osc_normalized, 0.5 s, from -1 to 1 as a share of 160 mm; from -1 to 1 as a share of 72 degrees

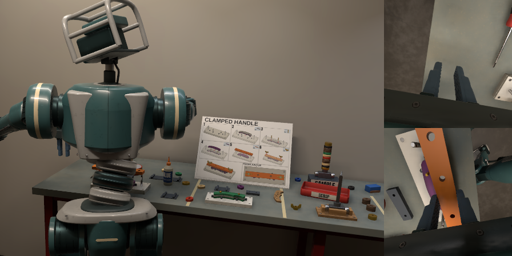R 249 -28 900, 1 0 -100, -94 35 -1, 29. L 445 206 902, 0 -1 -100, -35 -94 1, 22. Base. Camera -1241 -37 1388, 96 -18 -21, -18 -98 5

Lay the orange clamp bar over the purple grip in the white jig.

[0.131, -0.052, -0.039, 0.000, 0.000, 0.000, 0.65, 0.000, 0.000, 0.000, 0.000, 0.000, 0.000, 0.59, 0.000, 0.000, 0.000]
